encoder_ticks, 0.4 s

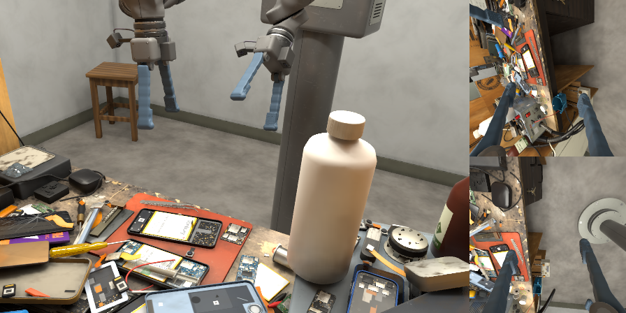R joints 65 27 -64 87 107 -114 -20, 589 -105 135, 5 15 -99, -94 -33 -10, 124. L joints 118 -2 -139 129 -154 86 18, 475 66 155, 69 14 -71, -72 22 -66, 124. Camera 1162 446 455, -75 -47 -47, -55 83 6
2786,2359,1323,3039,3269,751,1825,124,3392,2021,467,3516,296,3024,2256,124

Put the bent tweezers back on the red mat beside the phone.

done
